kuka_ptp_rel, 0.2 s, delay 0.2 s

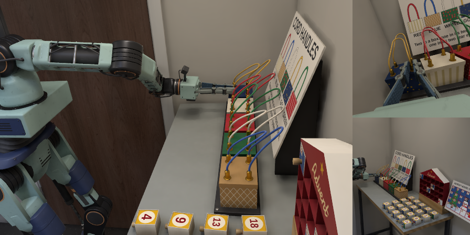R joints 0 93 55 95 1 -94 125, 662 319 108, 100 0 -8, 0 -100 -1, 13. Torso joints 414. Base. Camera 726 -816 584, -22 86 -45, 98 19 -11

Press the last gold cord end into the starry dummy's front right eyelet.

PTP_REL {A1 0.17, A2 -0.12, A3 0.15, A4 1.08, A5 0.00, A6 -0.86, A7 0.11}
GRIP(20.6)
